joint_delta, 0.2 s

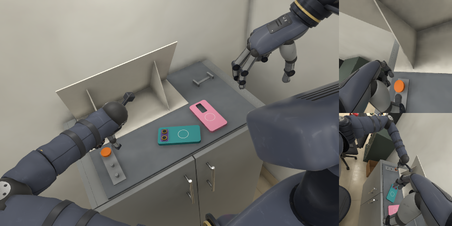R joints 115 41 -53 115 -58 91 -157, 307 -79 368, 0 -1 -100, 37 93 -1, 77, tips 15 1 124, 24 93 125, 6 93 126, -10 40 66, -22 39 59. L joints 113 53 -118 110 64 -85 103, 547 313 63, -3 0 -100, -70 -71 2, 28, tips 16 -17 107, 16 -77 108, 7 -44 75, -10 -40 66, -21 -39 60. Torso joints 655. Base. Camera -39 222 739, 67 -16 -72, -35 -93 -12

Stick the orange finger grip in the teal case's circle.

R498502500502500499499499t500500500i500500500m500499500r500500500l500500500 L500515496494489507488499t500500500i500500500m500500500l500500499 T501 B500500500
